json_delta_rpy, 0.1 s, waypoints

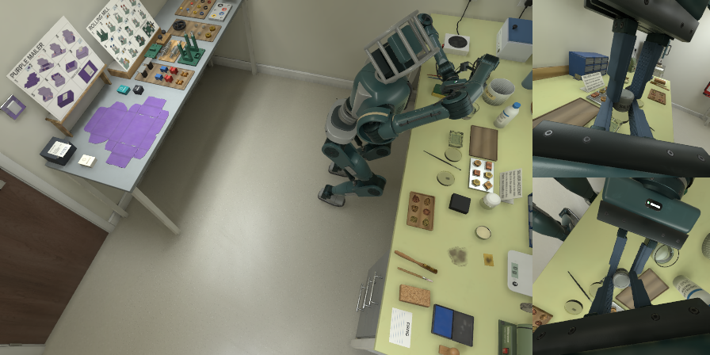R 400 85 1002, 1 0 -100, 54 84 1, 27. L 401 85 975, 43 -90 -6, -90 -43 0, 24. Base. Camera -48 -1130 2184, -22 42 -88, 94 33 -8

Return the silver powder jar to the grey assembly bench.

{"right": {"position": {"x": 0.1, "y": -0.4, "z": 1.0}, "rotation": {"roll": -0.1, "pitch": 0.0, "yaw": 0.5}, "grip": 0.00}, "left": {"position": {"x": -0.3, "y": 0.3, "z": 0.1}, "rotation": {"roll": -0.1, "pitch": 0.0, "yaw": -0.3}, "grip": 0.00}, "base": {"forward": -10.0, "left": -12.5, "turn_left": -1.4}}
